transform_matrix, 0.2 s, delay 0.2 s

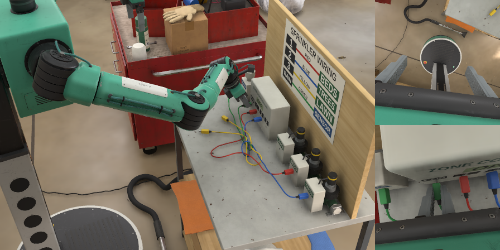R 772 -106 57, 49 -9 -87, -17 -99 1, 13. L 429 124 392, 0 0 -100, 0 -100 0, 110. Base. Camera -28 -1411 1167, 30 72 -62, 91 -41 -4
right matrix: 0.857 -0.169 0.486 0.772 -0.144 -0.986 -0.089 -0.106 0.494 0.006 -0.869 0.057; gripper: 0.013
left matrix: 1.000 0.001 -0.001 0.429 0.001 -1.000 0.001 0.124 -0.001 -0.001 -1.000 0.392; gripper: 0.110
base: 0.000 0.000 0.000

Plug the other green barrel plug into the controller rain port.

right matrix: 0.853 -0.171 0.492 0.786 -0.145 -0.985 -0.091 -0.109 0.501 0.006 -0.866 0.057; gripper: 0.000
left matrix: 1.000 0.001 -0.003 0.430 0.001 -1.000 0.001 0.124 -0.003 -0.001 -1.000 0.391
